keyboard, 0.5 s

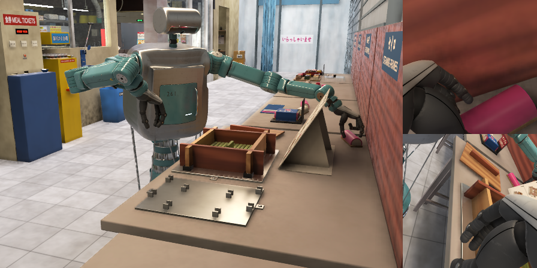R -177 309 1365, 0 100 0, 73 0 68, 24, tips 15 27 124, 21 66 125, 4 66 125. L 670 426 1672, 3 94 -35, -99 7 10, 36, tips 15 -12 124, 15 -81 125, 6 -44 71. Base. Camera 456, 0 25 97, 100 0 0

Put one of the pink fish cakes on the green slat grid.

R> x1 L> d1 f6 w1 middle 0 0 1
